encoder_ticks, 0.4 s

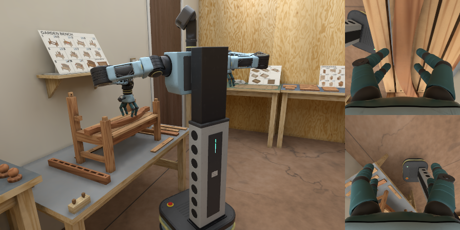R joints 91 130 -80 134 -83 98 4, 218 -469 411, 0 0 -100, -100 0 0, 112, tips 19 -66 131, 19 66 131, -19 66 131, -19 -66 131. L joints 54 80 -72 130 -106 80 79, 350 286 271, 1 -1 -100, 88 48 0, 54, tips 19 35 130, 19 -35 131, -19 -35 131, -19 35 131. Torso joints 716. Base. Camera -977 806 648, 81 -52 -27, -55 -83 -3
3079,3529,1137,3575,1102,3159,2099,112,19,-66,131,19,66,131,-19,66,131,-19,-66,131,2667,2956,1228,3527,843,2961,2952,54,19,35,130,19,-35,131,-19,-35,131,-19,35,131,716,0,0,2048

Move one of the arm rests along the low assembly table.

3079,3529,1137,3575,1103,3159,2099,112,19,-66,131,19,66,131,-19,66,131,-19,-66,131,2720,2961,1284,3521,915,3031,2946,54,19,35,130,19,-35,131,-19,-35,131,-19,35,131,716,0,0,2048
